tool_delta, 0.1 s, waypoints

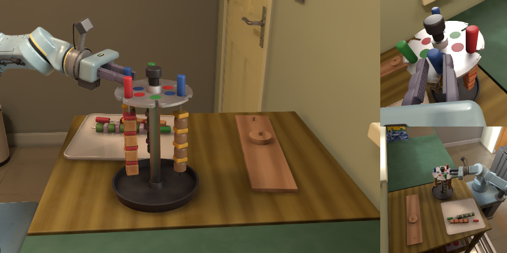R -130 259 785, 92 18 -35, -36 0 -93, 23. Base. Camera 510, 1 42 91, 100 -2 0

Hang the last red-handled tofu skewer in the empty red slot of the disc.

R501500500500499500500 B500499500
